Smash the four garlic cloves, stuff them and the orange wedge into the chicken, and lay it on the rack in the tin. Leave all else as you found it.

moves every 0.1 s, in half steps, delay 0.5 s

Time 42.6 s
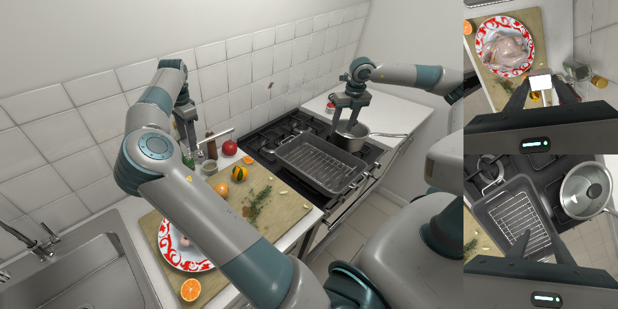C542 R615643441501600502600499506057e694588411 L455625402500600500439500579062e458566317

hold
hold
hold
R498498497
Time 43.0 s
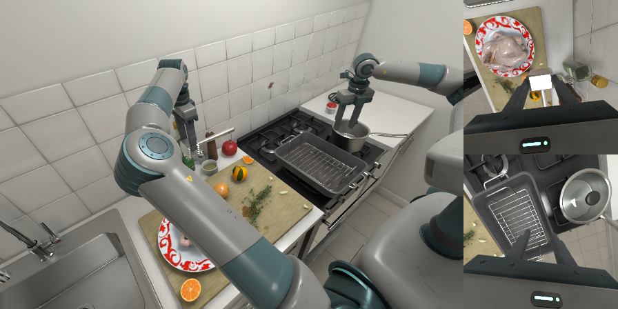C542 R616642441500600499599500513057e694587411 L455625402500600500439500579062e458566317

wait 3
R500498496 L492638502500498500500
L488780507e441622521
L486886503e435672539
L493868499e455672546
L502648495e482570517
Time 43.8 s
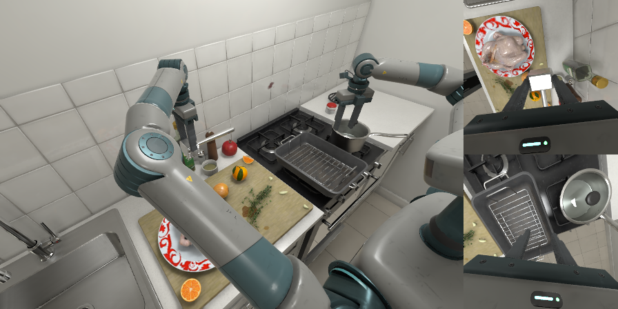C542 R616642441500600499599500513057e694587411 L455625402500600500439500579062e458566317

L507384492e509450483
L504268491e526398472
L508254493e535398481
L523344492499506498500
